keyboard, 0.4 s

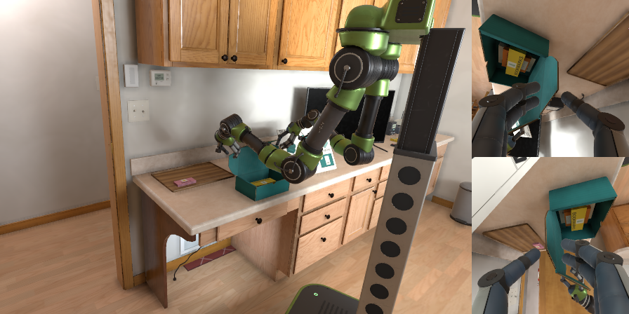R 272 443 1572, -64 71 -31, 46 2 -89, 29, tips 0 -23 146, 12 23 146, -12 23 146. L 0 440 1359, 29 79 54, -86 -2 50, 29, tips 0 24 145, 12 -23 147, -12 -22 147. Base. Camera 1413, 2 32 95, 100 -5 0

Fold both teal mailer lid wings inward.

R> a11 f12 s5 x13 thumb 0 7 0 index 0 -5 0 middle 0 -5 0 L> d5 f13 w9 x12 thumb 0 -5 0 index 0 6 0 middle 0 6 0
